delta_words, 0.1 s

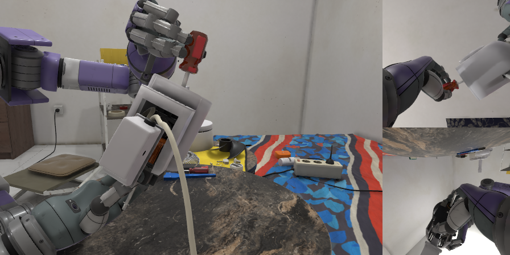R -61 138 342, 72 -69 2, 22 26 94, 75, tips 24 5 124, 20 95 125, 4 94 125, -13 93 122. L -5 -17 370, 72 28 -63, 56 30 77, 19, tips 12 -29 124, 23 -62 125, 6 -64 125, -10 -43 55. Camera 375, 0 23 97, 100 -2 0

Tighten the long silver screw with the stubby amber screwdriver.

R right 1 up 5 tipaway 0 close 15t497559481i499460496m501480497r501492501 L right 2 down 3 away 1 tipnear 3 cw 7 tipright 1 close 15t507484495i499508498m500506498r500500500
